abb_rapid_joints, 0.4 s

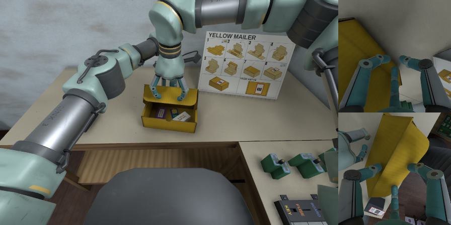R joints 116 11 -106 91 -97 95 55, 494 -4 189, 7 -1 -100, -99 16 -7, 66, tips 0 -41 147, 36 20 146, -36 21 146. L joints 91 -3 -89 37 -114 104 -2, 634 -27 80, -3 -17 -99, 99 -16 -1, 24, tips 0 20 146, 17 -10 147, -18 -10 147. Torso joints 283. Base. Head 0 48. Camera 106 -1 516, 66 0 -75, 0 -100 0
T_ROB_R: MoveAbsJ [116.3,11.2,-105.8,91.1,-97.1,95.4,54.9], vmax, fine, tool0;
T_ROB_R: g_MoveTo 66.2;
T_ROB_R: Set_thumb [0.0,-41.2,146.8];
T_ROB_R: Set_index [35.6,20.2,146.4];
T_ROB_R: Set_middle [-35.7,20.6,146.4];
T_ROB_L: MoveAbsJ [90.6,-2.9,-89.1,36.7,-114.3,104.0,-2.4], vmax, fine, tool0;
T_ROB_L: g_MoveTo 24.1;
T_ROB_L: Set_thumb [0.0,19.9,146.3];
T_ROB_L: Set_index [17.3,-10.1,146.8];
T_ROB_L: Set_middle [-17.6,-9.9,146.5];
Set_torso [282.6];
Set_base [0.0,0.0,0.0];
Set_head [0.1,48.1];

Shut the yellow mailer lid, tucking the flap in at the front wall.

T_ROB_R: MoveAbsJ [115.2,11.3,-107.9,100.7,-104.8,89.0,68.4], vmax, fine, tool0;
T_ROB_R: Set_thumb [0.0,-40.8,146.8];
T_ROB_R: Set_index [36.0,20.5,146.6];
T_ROB_R: Set_middle [-35.7,20.6,147.0];
T_ROB_L: MoveAbsJ [89.8,-1.8,-88.7,40.5,-114.7,102.9,0.7], vmax, fine, tool0;
T_ROB_L: g_MoveTo 23.9;
T_ROB_L: Set_thumb [0.0,20.6,145.9];
T_ROB_L: Set_index [17.3,-10.0,146.3];
T_ROB_L: Set_middle [-17.6,-9.7,146.6];
Set_head [-0.1,48.0];
